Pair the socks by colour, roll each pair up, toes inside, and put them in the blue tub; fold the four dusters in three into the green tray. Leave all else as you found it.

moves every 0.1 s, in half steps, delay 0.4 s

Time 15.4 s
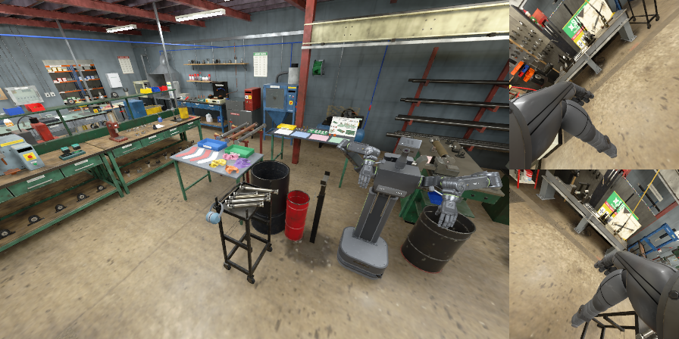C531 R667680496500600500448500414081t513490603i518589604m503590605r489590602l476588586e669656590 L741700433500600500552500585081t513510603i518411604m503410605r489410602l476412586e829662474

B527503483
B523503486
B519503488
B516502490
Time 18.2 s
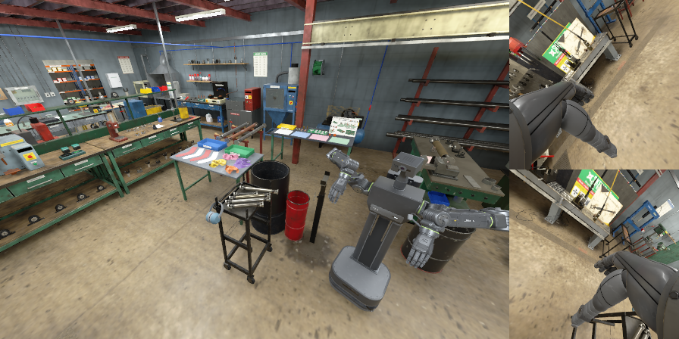C531 R609680460500600500428500430081t513490603i518589604m503590605r489590602l476588586e635656550 L664700380500600500572500570081t513510603i518411604m503410605r489410602l476412586e760662397

B562506477
B562506477
B563506477
B564506476
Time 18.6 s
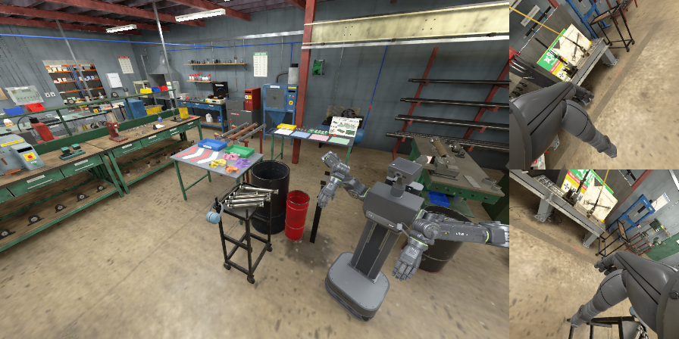C531 R590680450500600500424500435081t513490603i518589604m503590605r489590602l476588586e622656538 L640700367500600500576500565081t513510603i518411604m503410605r489410602l476412586e737662378

B565506475
B564506476
B564506476
B564506476
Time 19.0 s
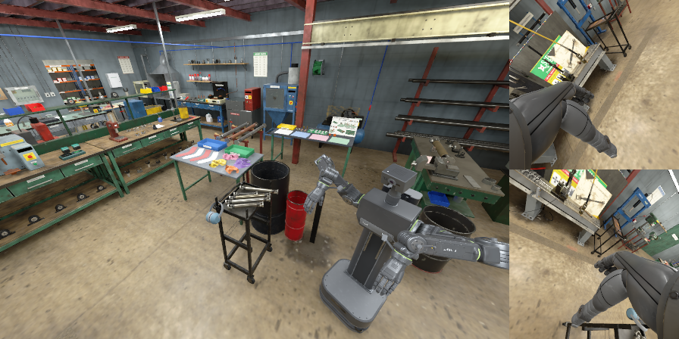C531 R569680440500600500420500441081t513490603i518589604m503590605r489590602l476588586e607656526 L613700353500600500580500559081t513510603i518411604m503410605r489410602l476412586e711662358

B563506476
B562506477
B561506477
B560506478
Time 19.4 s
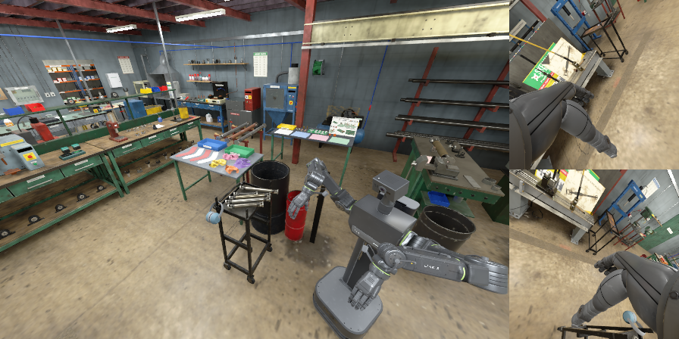C531 R546680431500600500416500447081t513490603i518589604m503590605r489590602l476588586e591656515 L585700342500600500585500553081t513510603i518411604m503410605r489410602l476412586e682662340

B558506478
B556505479
B554505480
B553505481
